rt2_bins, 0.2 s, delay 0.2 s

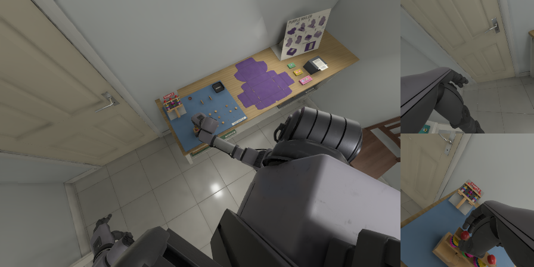R 382 -333 985, -2 -1 -100, 92 -39 -1, 24, tips 15 27 124, 22 66 125, 5 66 125, -11 40 66, -27 38 60. L 390 290 1165, 0 0 -100, -100 0 0, 96, tips 15 12 123, 26 -105 124, 5 -106 125, -16 -106 122, -40 -102 103. Base. Camera 187 -45 1861, 16 -27 -95, -86 -51 0

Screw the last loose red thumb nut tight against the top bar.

0 127 127 128 127 128 210 191 128 128 128 128 128 128 128 128 128 128 128 128 128 128 128 128 128 128 128 128 128 0 128 128 128 128 128 128 128 128 128 128 128 128 128 128 128 128 128 128
